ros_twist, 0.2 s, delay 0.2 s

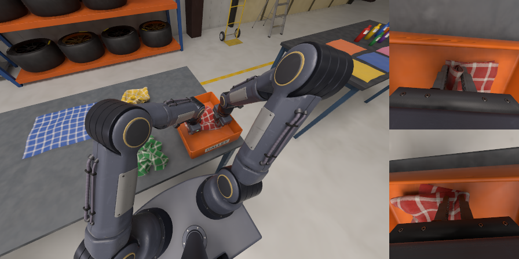R 390 -346 846, 19 0 -98, -98 0 -19, 20. L 411 -184 849, 19 0 -98, 98 0 19, 27. Base. Head -25 56. Camera 37 -32 1454, 50 -24 -83, -42 -91 0

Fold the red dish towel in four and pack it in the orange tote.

right_twist: {linear: {x: -0.024, y: 0.000, z: 0.032}, angular: {x: 0.01, y: 0.18, z: 0.00}}
right_gripper: {position: 0.020}
left_twist: {linear: {x: -0.037, y: -0.002, z: 0.034}, angular: {x: 0.02, y: 0.20, z: -0.01}}
left_gripper: {position: 0.027}
cmd_vel: {linear: {x: 0.000, y: 0.000}, angular: {z: 0.00}}
head: {pan: 0.00, tilt: 0.00}
